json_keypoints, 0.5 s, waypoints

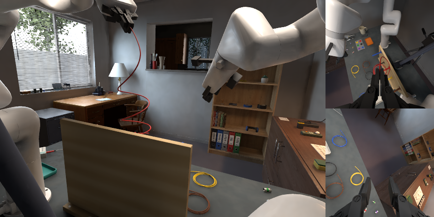R 484 -108 1222, 59 40 -70, 81 -29 51, 38. L 255 78 1415, -22 -68 -70, -95 30 0, 1. Camera -127 -282 1299, 83 51 -23, 53 -85 3
{"right": {"points": [414.0, -156.2, 1305.9, 460.8, -99.1, 1206.8, 508.1, -116.3, 1236.5]}, "left": {"points": [281.3, 159.6, 1499.0, 245.2, 80.8, 1415.4, 265.5, 74.4, 1415.3]}}

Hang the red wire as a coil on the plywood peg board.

{"right": {"points": [413.9, -155.8, 1306.1, 460.7, -99.1, 1206.9, 508.0, -116.3, 1236.6]}, "left": {"points": [281.6, 163.9, 1390.2, 245.0, 83.5, 1308.4, 264.4, 77.3, 1308.3]}}
